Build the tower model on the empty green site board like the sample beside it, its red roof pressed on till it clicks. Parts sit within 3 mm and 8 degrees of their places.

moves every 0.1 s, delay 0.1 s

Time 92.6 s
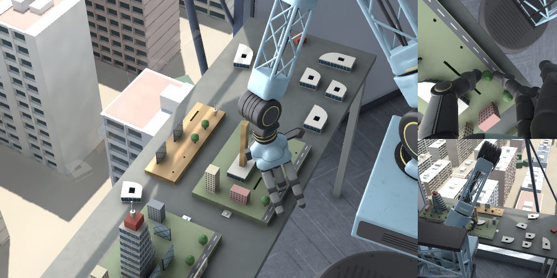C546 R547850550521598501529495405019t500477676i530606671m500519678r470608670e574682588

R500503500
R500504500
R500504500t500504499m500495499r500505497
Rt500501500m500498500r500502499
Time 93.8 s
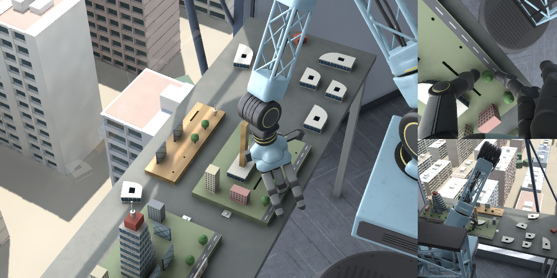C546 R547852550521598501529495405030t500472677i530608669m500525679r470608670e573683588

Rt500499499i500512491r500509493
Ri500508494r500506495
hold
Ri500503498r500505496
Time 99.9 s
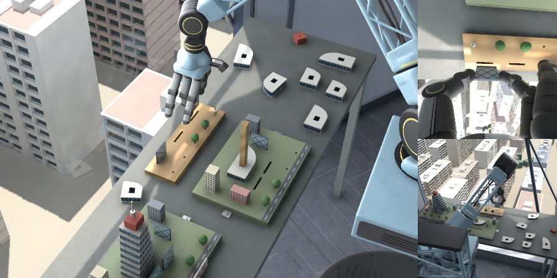C546 R491838624498600497454496411045t500464676i530604673m500533678r470600674e583699610

R528500551i500501499r500497501e524507516
R528500550e523508516
R527504549i500498501e522511516
R527510547e519515517
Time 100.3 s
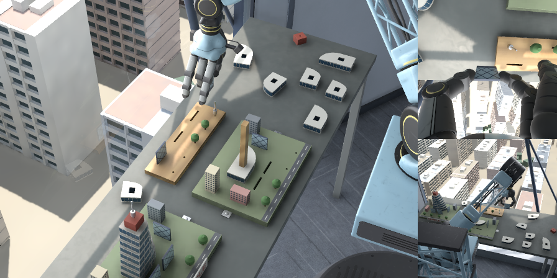C546 R502838645498600496454496411045t500464676i530604672m500533678r470595676e593702617

R523520539i500496502
R516526529
R508525515
R503516505i500497501
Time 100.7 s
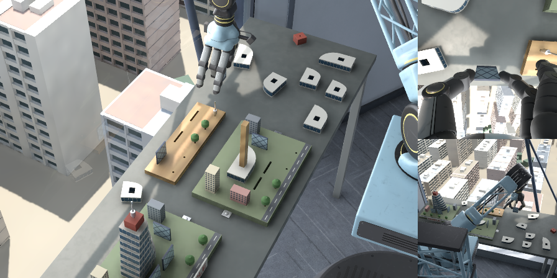C546 R511845661498600496454496411045t500464676i530601674m500533678r470595676e599709624

R501506500
R500502499
Ri500497501
hold
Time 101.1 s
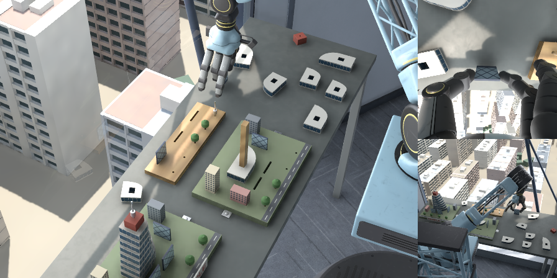C546 R512849663498600497454496411045t500464676i530597675m500533678r470595676e598712625

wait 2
R500500500
R500501500
R500503500
R500505500t500505499m500491498
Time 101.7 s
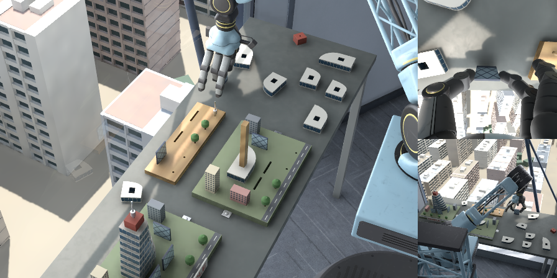C546 R512850663498600497454496411045t500464676i530595676m500533678r470595676e598712626

R500504500501500500500t500502500m500497500
R500502500t500499500m500501500
hold
R501502500t500499500m500501500
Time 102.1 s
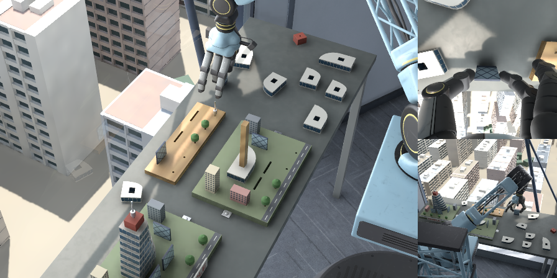C546 R512850663498600498454497411048t500463676i530595676m500534678r470595676e597712625

Rt500499500
Rt500497500m500503500
Rt500493500i500510495m500507500r500510495
Rt500494500i500517491r500519489
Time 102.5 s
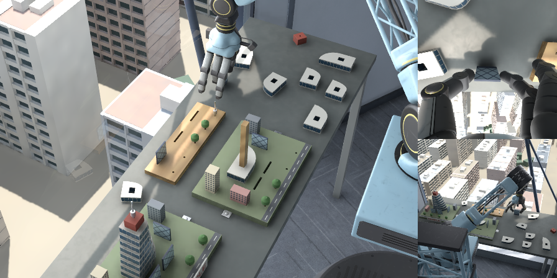C546 R512851663498600498454497411051t500461676i530595676m500536678r470595676e597712626

Rt500496500i500517490m500504500r500520488
Ri500516489r500518488
Ri500514490r500513491
Ri500510492r500508494
